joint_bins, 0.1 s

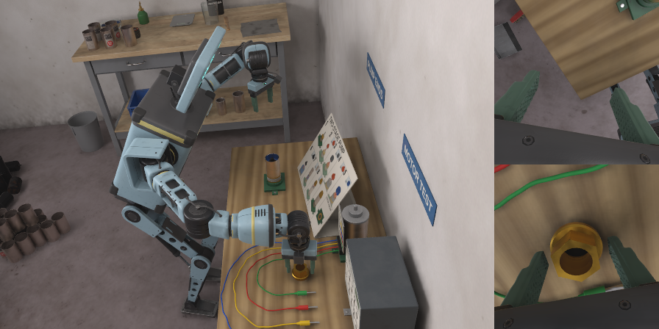R joints 116 51 -91 60 90 -86 -83, 608 -476 32, -1 -1 -100, 100 3 -1, 68. L joints 142 45 -79 115 -64 107 -138, 405 194 273, 0 1 -100, -56 -83 -1, 81. Torso joints 368. Base. Camera 744 -1455 1256, -21 77 -61, 98 17 -12

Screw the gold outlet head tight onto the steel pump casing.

128 128 128 128 128 128 126 65 128 128 128 128 128 128 128 187 128 128 128 128
